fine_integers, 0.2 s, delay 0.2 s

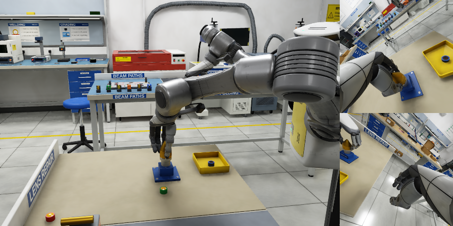R 510 -81 1012, 0 0 -100, 97 25 0, 30, tips 15 28 134, 25 74 135, 7 74 135, -11 75 131. L 571 251 906, 1 0 -100, -49 87 0, 29, tips 15 -29 133, 24 -75 135, 5 -72 135, -11 -69 131. Camera 396 1100 1282, 18 -94 -28, -98 -18 0
51023,-8050,101190,19277,24791,-9,2977,1483,2789,13419,2532,7387,13510,681,7384,13498,-1117,7463,13140,57090,25094,90613,-8010,30324,-54,2905,1504,-2871,13339,2395,-7549,13520,538,-7241,13507,-1114,-6936,13109

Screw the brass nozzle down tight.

50994,-8120,101193,19282,24794,-1,5506,1232,1376,13419,2484,8776,13513,684,8773,13499,-1120,8855,13144,56920,24926,91874,-7876,30379,-26,3125,1501,-2761,13344,2451,-7615,13523,539,-7342,13508,-1114,-7086,13109
